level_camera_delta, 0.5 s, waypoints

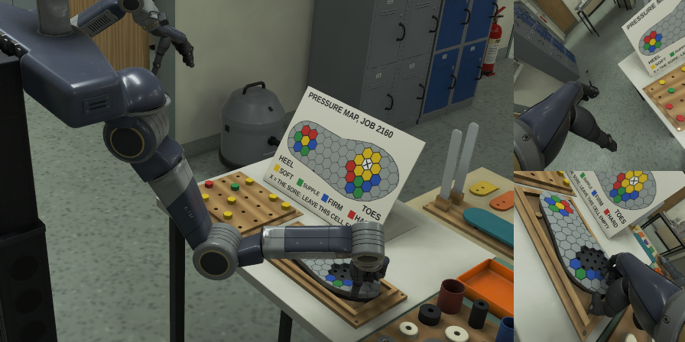R 280 959 1184, 0 100 0, 32 0 95, 22, tips 17 21 107, 16 73 110, 7 44 74, -10 40 66, -21 39 59. L -191 676 1750, 0 100 0, -76 0 -64, 96, tips 15 12 123, 21 -106 124, 4 -106 125, -13 -107 122, -28 -104 102. Base. Camera 1846, 3 49 87, 100 -6 0

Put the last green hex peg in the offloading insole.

R400483655499500500499i501499498m500500500r500500500l500500500 L500499500500500500500 B500500500
